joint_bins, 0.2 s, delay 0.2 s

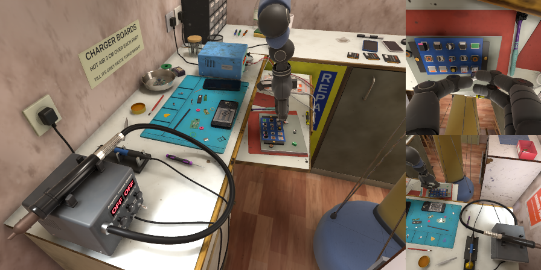R joints 82 63 -122 121 -61 -13 -97, 441 -390 815, -19 4 -98, -49 -87 6, 1, tips 0 -13 158, 15 13 160, -15 10 159. Torso joints 852. Base. Camera 943 229 1382, -21 -72 -66, -95 31 -4

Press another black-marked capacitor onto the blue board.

128 121 126 123 126 126 107 0 128 128 128 128 128 128 128 128 128 128 128 128 128
